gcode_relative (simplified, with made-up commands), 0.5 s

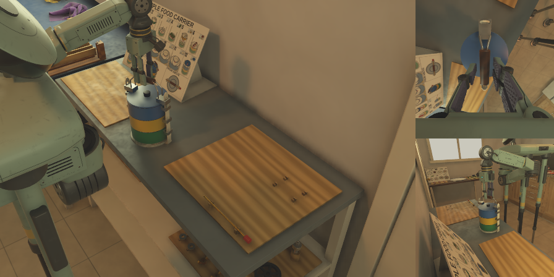R 589 317 1023, 0 2 -100, -94 -34 0, 34. Base. Camera 36 -776 1742, 46 63 -63, 80 -59 0

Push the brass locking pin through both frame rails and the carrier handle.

G91 G1 X-4.0 Y-60.6 Z29.3 A-0.8 B0.0 C-1.9 S33.9
